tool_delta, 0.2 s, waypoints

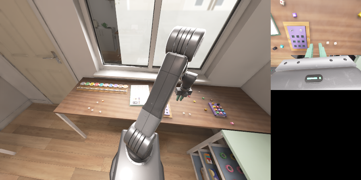R 373 597 496, 0 100 0, 100 0 -2, 19. Base. Camera 739, 0 70 72, 100 0 0

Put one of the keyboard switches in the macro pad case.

R499501501500500502500 B500500500
